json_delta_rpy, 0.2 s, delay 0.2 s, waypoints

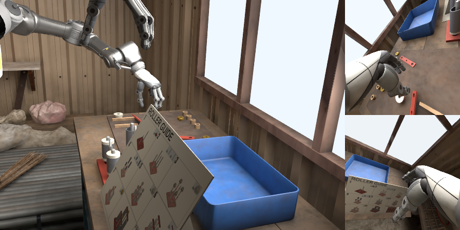R 596 -372 470, 0 0 -100, 100 -6 0, 104, tips 9 -10 133, 25 112 135, 7 113 135, -11 113 131. L 614 301 114, -1 -1 -100, -90 44 0, 50, tips 13 -18 134, 25 -84 135, 7 -84 136, -11 -44 71. Base. Camera 715 -1088 569, 0 94 -33, 100 1 4

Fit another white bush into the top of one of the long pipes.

{"right": {"position": {"x": 0.1, "y": -0.2, "z": 0.0}, "rotation": {"roll": 0.0, "pitch": 0.0, "yaw": 0.2}}, "left": {"position": {"x": 23.6, "y": 73.9, "z": -51.3}, "rotation": {"roll": 0.4, "pitch": -0.4, "yaw": 0.0}, "grip": 0.49, "thumb": {"thumb_x": 0.3, "thumb_y": 0.0, "thumb_z": 0.0}, "index": {"index_x": 0.5, "index_y": -0.1, "index_z": 0.0}, "middle": {"middle_x": 0.5, "middle_y": -0.3, "middle_z": 0.0}, "ring": {"ring_x": -0.3, "ring_y": 0.3, "ring_z": -0.1}}, "base": {"forward": 0.0, "left": -0.3, "turn_left": -0.1}}
